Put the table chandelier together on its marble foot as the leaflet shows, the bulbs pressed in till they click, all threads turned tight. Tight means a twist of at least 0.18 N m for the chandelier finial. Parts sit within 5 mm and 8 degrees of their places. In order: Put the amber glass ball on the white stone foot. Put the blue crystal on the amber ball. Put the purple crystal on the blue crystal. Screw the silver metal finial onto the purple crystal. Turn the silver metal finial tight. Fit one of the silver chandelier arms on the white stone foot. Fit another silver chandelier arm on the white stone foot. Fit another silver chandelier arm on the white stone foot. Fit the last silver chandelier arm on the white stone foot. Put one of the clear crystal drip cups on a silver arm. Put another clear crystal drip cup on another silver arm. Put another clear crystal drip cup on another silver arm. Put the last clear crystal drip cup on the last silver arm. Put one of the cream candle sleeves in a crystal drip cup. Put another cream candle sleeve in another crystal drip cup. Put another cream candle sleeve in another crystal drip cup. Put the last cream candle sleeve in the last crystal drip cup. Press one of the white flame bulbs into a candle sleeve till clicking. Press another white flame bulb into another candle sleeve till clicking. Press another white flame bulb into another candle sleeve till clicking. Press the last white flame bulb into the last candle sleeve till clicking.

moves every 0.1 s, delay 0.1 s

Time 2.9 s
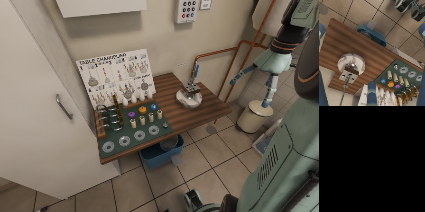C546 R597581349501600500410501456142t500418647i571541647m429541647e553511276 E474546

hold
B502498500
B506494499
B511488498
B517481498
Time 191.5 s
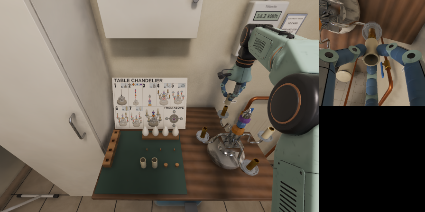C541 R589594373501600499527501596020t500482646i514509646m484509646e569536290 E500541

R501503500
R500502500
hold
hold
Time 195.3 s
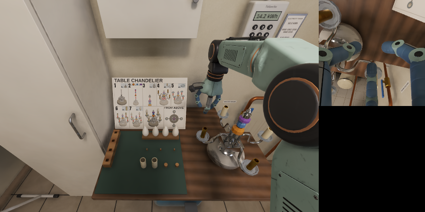C541 R555605362500600497526503596037t500473646i523513646m477513646e556526279 E500541

R455514477501500500500
R457516476
R458517474
R459517473
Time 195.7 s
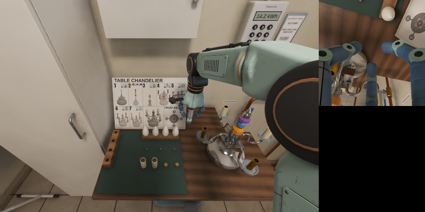C541 R538611353500600499526501596037t500473646i523513646m477513646e552523274 E500541

R460518473
R461519471501500501500
R463520470
R464520469500500500500
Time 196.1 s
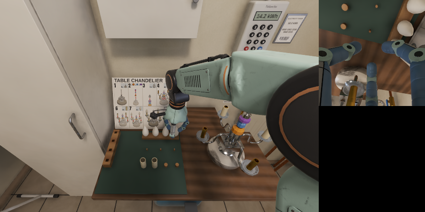C541 R518620339500600500526500597037t500473646i523513646m477513646e547520268 E500541

R466522469500500500500
R468524469
R471525469
R480523477
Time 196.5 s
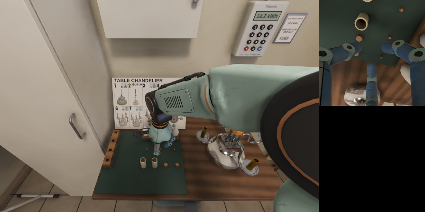C541 R504631326501600500526500597037t500473646i523513646m477513646e543520266 E500541

R489518486
R495512493
R498506498
R499502500
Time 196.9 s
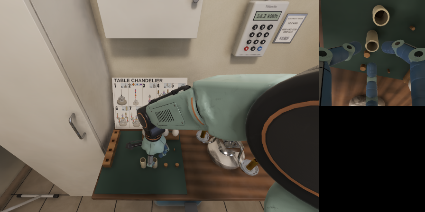C541 R501636322500600500526500597037t500473646i523513646m477513646e541521267 E500541

R500501500
hold
hold
R501508500
R501517500501500500500
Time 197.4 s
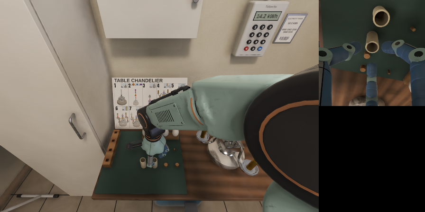C541 R501637322500600500526500597037t500473646i523513646m477513646e540521268 E500541

R500520500
R500518500
R500511500
R500504500
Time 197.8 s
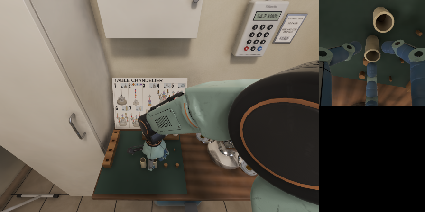C541 R501645322500600501526499597037t500473646i523513646m477513646e538523271 E500541

hold
Rt500504500i496498500m503498500
hold
Rt500504500i496498500m503498500
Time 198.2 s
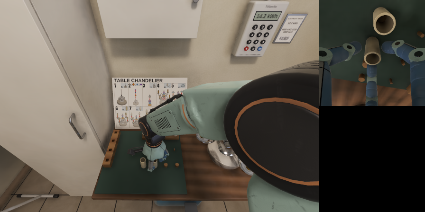C541 R501645322500600501526499597034t500475646i521512646m478512646e538523271 E500541

Rt500504500i496498500m504498500
Rt500504500i496498500
Rt500504500i496498500m504498500
Rt500504500i496498500m504498500
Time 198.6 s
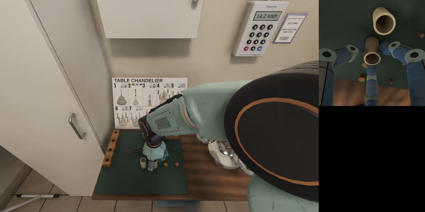C541 R501645322500600501526499597024t500480646i517510647m482510646e538523271 E500541

Rt500502500i500499500
Rt500502499i496498498m503498499
Rt500506497i491495495m508495496
Rt500510495i486492492m513493493
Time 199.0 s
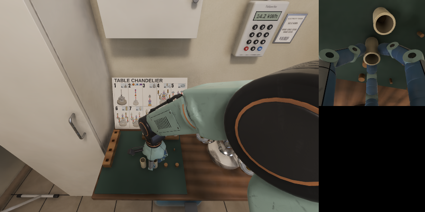C541 R501645322500600501526499597022t500481647i516509647m483510647e538523271 E500541

Rt500510495m513493493
R500498500
R500488500
R501475500
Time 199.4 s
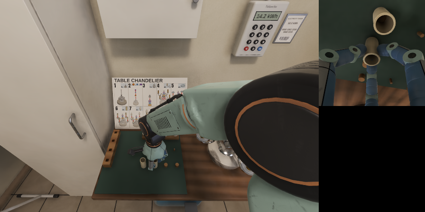C541 R501644322500600501526499597020t500482646i515509646m484509646e539523270 E500541

R510464498
R520459496
R530460494
R538464492
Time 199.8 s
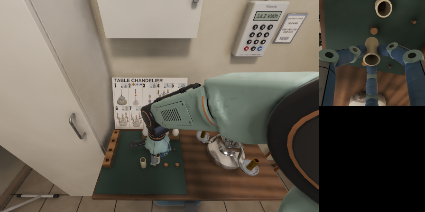C541 R507628321500600501526499597020t500482646i515509646m484509646e547516259 E500541

R543468491
R544470491
R546472491500500499500
R548475491
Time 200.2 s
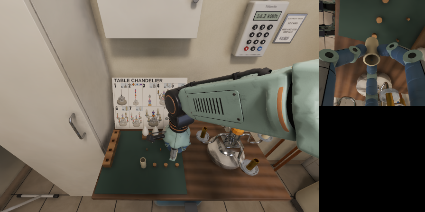C541 R526615317499600501526499597020t500482646i515509646m484509646e557511244 E500541

R548477490
R548477490
R549478490500500499500
R549480490
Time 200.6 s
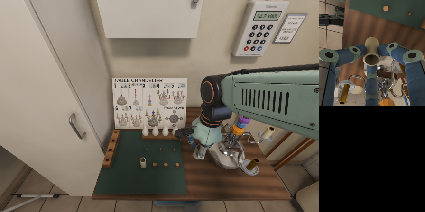C541 R546604312499600502526499597020t500482646i515509646m484509646e559510230 E500541

R551481490
R551482490
R551484490
R550486490500500498500
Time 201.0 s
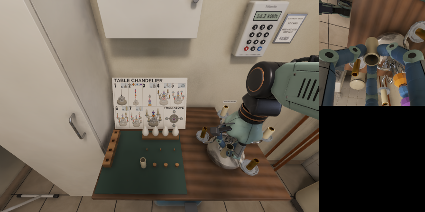C541 R568596307499600502526498597020t500482646i515509646m484509646e554510224 E500541

R543490492
R534496494
R525501496
R517504497
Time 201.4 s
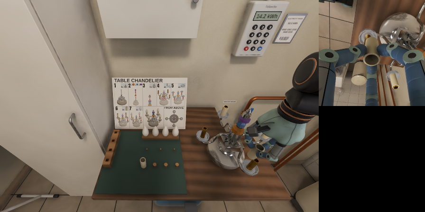C541 R585593303500600502526498597020t500482646i515509646m484509646e551510226 E500541

R509506499
R504506500
R501504500
hold
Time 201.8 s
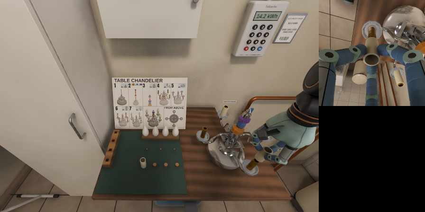C541 R588595303501600502526498597020t500482646i515509646m484509646e551510227 E500541

hold
hold
R500503500500500499500
R499505501500500498500i488493494m512492493
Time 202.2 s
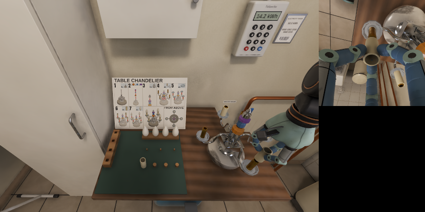C541 R588596303501600502526498597020t500482646i515509646m484509646e551510227 E500541

R500506501
R500508500
R500509500
R500509500
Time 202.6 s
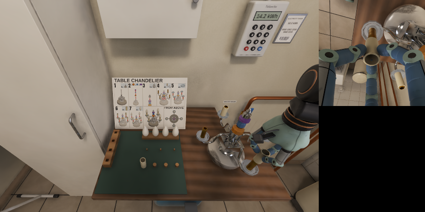C541 R588599303503600502526498597020t500482646i515509646m484509646e551510228 E500541

R500506500
hold
hold
R500512501
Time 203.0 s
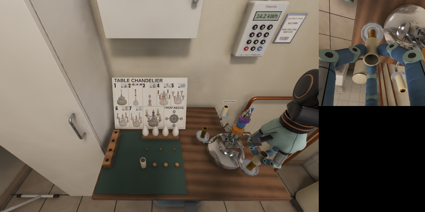C541 R588600303503600502526498597020t500482646i515509646m484509646e552510228 E500541

R500524501
R500528501500500501500
R500526500t500507497i491495496m510495495
R500516500t500502499i497498499m503498499
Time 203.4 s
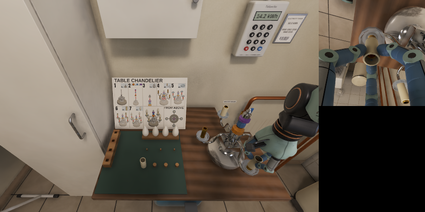C541 R588611303502600502526498597020t500482646i515509646m484509646e554510233 E500541

R500505500500500500500t500499500i501500500m499500500
R500500500t500497500i503502500m497501500
Rt500495500i504503500m496502500
Rt500496500i503502500
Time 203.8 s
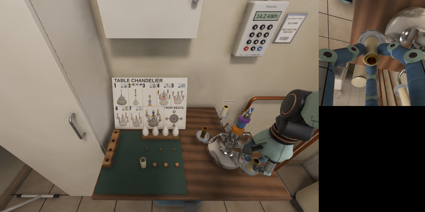C541 R588613303502600502526498597026t500479646i518510646m482510646e554510234 E500541

Ri503502500
Ri503501500m498502500
R500498500t500499500i502501500
R500487500
R498476500t500498500i502501500m498501500
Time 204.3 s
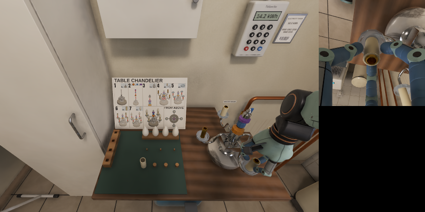C541 R588612303502600501526498597033t500476646i521512646m479512646e553510232 E500541

R488473501
R475476504
R461487507
R450497510
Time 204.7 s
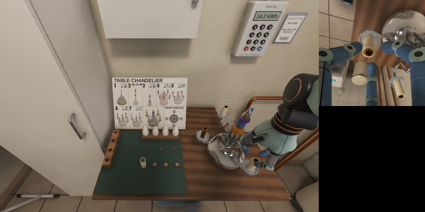C541 R580601305502600502526498597036t500474646i523513646m477513646e553510226 E500541

R445506510499500501500
R445511510
R445514510
R446515509
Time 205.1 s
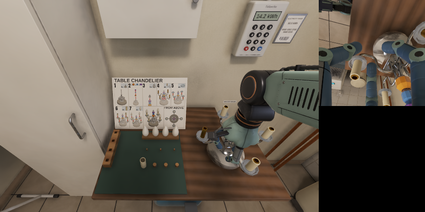C541 R557604309503600501526498597036t500474646i523513646m477513646e558510230 E500541

R446517509
R446519509
R447520510500500502500
R448520509
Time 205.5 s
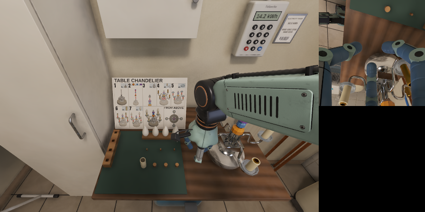C541 R534611314502600501526498597036t500474646i523513646m477513646e557511242 E500541

R447522509
R448523509
R448524509
R450525509
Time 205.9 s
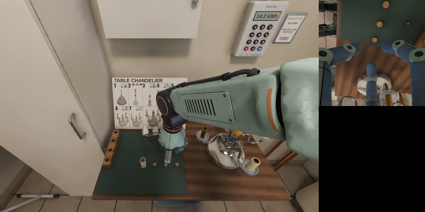C541 R511620318502600501526499597036t500474646i523513646m477513646e549515256 E500541

R452528509500500502500
R455530508
R468526506
R481521503500500501500
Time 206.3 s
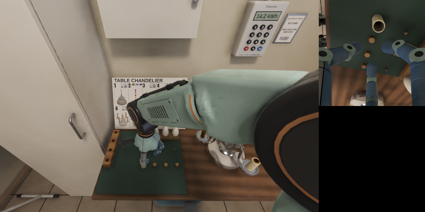C541 R492631321501600501526499597036t500474646i523513646m477513646e537522267 E500541

R492513501
R498507501
hold
R500501500
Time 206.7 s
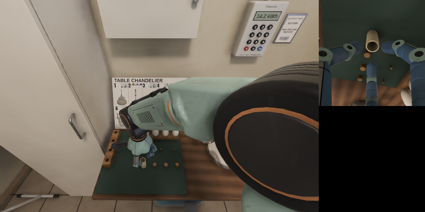C541 R488636322500600501526499597036t500474646i523513646m477513646e534524269 E500541

hold
hold
R500508500
R500517500
R500521500
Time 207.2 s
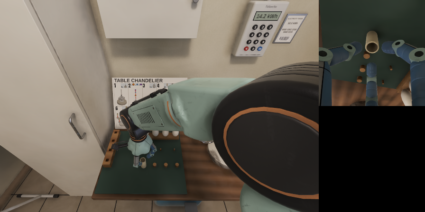C541 R488638322500600501526499597036t500474646i523513646m477513646e534524270 E500541

R500519500
R500511500
hold
hold
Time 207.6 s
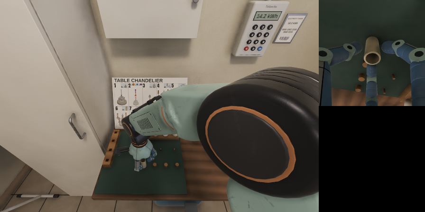C541 R488645322500600501526499597036t500474646i523513646m477513646e532527273 E500541

R500500500t500504500i496498500m503498500
hold
Rm503498500
Rt500504500i496498500m504498500
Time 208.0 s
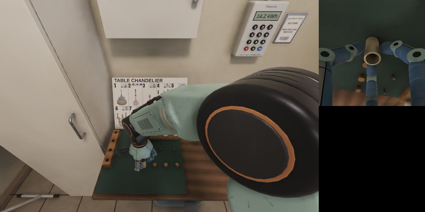C541 R488645322500600501526499597030t500478646i520511646m480511646e532527273 E500541

hold
Rt500504500i496498500m504499500
Rt500504500i496498500m504498500
Ri499499500
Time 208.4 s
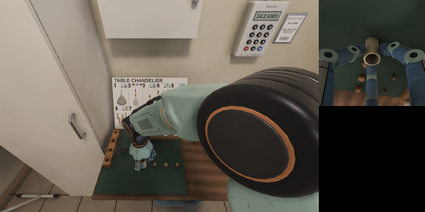C541 R488645322500600501526499597022t500482647i517510647m483510647e532527273 E500541

Rt500501500i497498499m502499499
Rt500505497i492495496m507496496
Rt500508496i488493494m511493494
Rt500507497i491494495m509495496
R500498500m508496496
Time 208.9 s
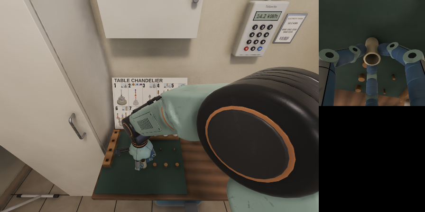C541 R488645322500600501526499597020t500482646i516509646m484509646e532527273 E500541

R500489500
R501478500i492495496
R506467502
R513459504
